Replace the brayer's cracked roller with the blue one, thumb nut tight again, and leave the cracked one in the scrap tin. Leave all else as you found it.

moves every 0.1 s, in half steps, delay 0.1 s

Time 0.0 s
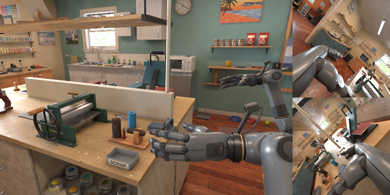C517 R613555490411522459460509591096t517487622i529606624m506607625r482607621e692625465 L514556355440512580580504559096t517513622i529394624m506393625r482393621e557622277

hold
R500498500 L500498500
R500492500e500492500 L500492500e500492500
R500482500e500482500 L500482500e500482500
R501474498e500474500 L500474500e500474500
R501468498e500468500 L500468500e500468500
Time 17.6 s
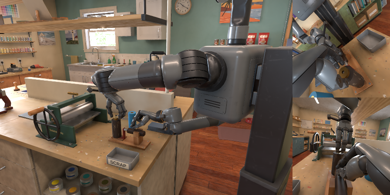C517 R480606465428568486442451565000t517540624i524552625m506550624r487542561e615593479 L454597477500600500409500541042t517482623i526424625m506424625r487460566e464534411

Rt501506498i500496498m500497499 L500500500i500500499
Rt501512496i499493497m500493497
Rt502516494i499490496m500491496r500500498
Ri499491496
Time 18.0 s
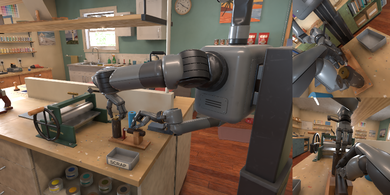C517 R481606465427567487442450564000t516542623i524552625m506552624r487542561e615593478 L454597477500600500409500541043t517483623i526424624m506424625r487460566e464534411

R499518502r500501497
Rr500501497
hold
L495500503
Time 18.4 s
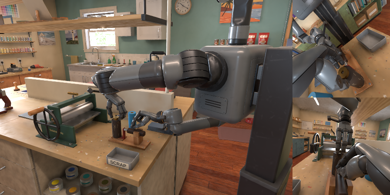C517 R481606465427567487442450564000t516544623i524552625m506552624r486543557e615593478 L455597477500600500409500541043t517483623i526424624m506424625r487460566e464534411

hold
Rt502507497i499494498m500494498r500501498
Rt501500500i500498500m500497500 L498502501
Rr500500501
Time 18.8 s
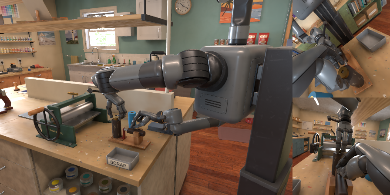C517 R481606465427567487442450564000t516543623i524553625m506552624r486543555e615593478 L454596477500600500409500542043t517483623i526424624m506424625r487460566e464534411

Rr500498504 Lt500495500i500504500m500504499
Rt500501499 L496502499t500488499i500505500m500507498r500500499
Rt501507497i500495498m500494498r500499503 Lt500499500i500501500m500503499r500500501
Rt502514494i499491496m500491496r500500501 Lt500496500i500504500m500506500
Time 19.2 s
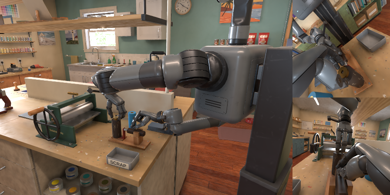C517 R481606465427567487442450564000t516542623i524552625m506552624r487541559e615593478 L454597477500600500409500541032t517477623i526427624m506429624r487460566e464534411

Rt502515494i499491496r500501499 L498502501t500503500i499509500m500509501r500500501
Rt503515495i499491496r500501498 Lt500491499i500504500m500503500r500500499
Rt503514495r500501498 Lt502471491i499512497m500511495r500500497
Rr500500498 Lt505455480i498519493m500518490
